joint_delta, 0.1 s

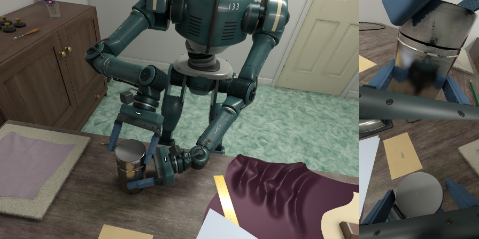R joints 58 31 -60 97 -158 84 64, 615 -172 150, 71 -14 -69, -20 -98 0, 95. L joints 48 -15 -28 25 -69 42 -107, 614 -176 62, 37 -92 -10, -93 -37 0, 79. Torso joints 375. Camera 977 -31 613, -75 -4 -66, -13 99 9

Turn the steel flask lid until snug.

R498503500503501496498500 L501500499499499499503490
